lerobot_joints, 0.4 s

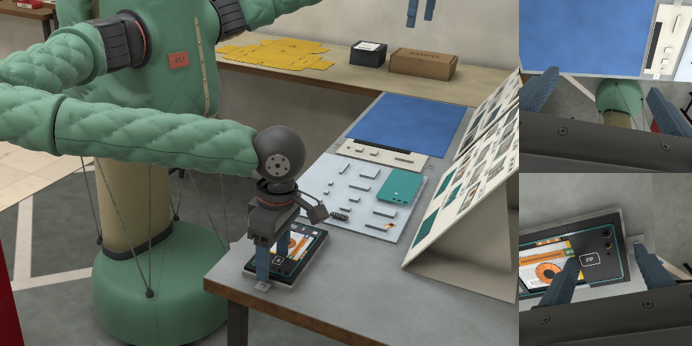R joints 100 63 -103 97 -86 85 23, 790 -467 30, 0 0 -100, 17 -99 -1, 69. L joints 119 56 -95 106 -69 104 -128, 694 315 317, 0 0 -100, 0 -100 0, 110. Torso joints 490. Camera 1212 -1102 600, -52 72 -46, 80 60 3
{"right_j1.pos": 100.0, "right_j2.pos": 63.1, "right_j3.pos": -102.6, "right_j4.pos": 96.9, "right_j5.pos": -86.0, "right_j6.pos": 85.4, "right_j7.pos": 23.4, "right_grip.pos": 63, "left_j1.pos": 119.1, "left_j2.pos": 56.5, "left_j3.pos": -94.7, "left_j4.pos": 106.5, "left_j5.pos": -69.1, "left_j6.pos": 103.9, "left_j7.pos": -128.1, "left_grip.pos": 100, "t1.pos": 489.8}

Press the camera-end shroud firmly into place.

{"right_j1.pos": 100.2, "right_j2.pos": 63.1, "right_j3.pos": -102.5, "right_j4.pos": 97.0, "right_j5.pos": -86.0, "right_j6.pos": 85.8, "right_j7.pos": 23.5, "right_grip.pos": 63, "left_j1.pos": 119.1, "left_j2.pos": 56.5, "left_j3.pos": -94.7, "left_j4.pos": 106.5, "left_j5.pos": -69.1, "left_j6.pos": 103.9, "left_j7.pos": -128.0, "left_grip.pos": 100, "t1.pos": 489.7}
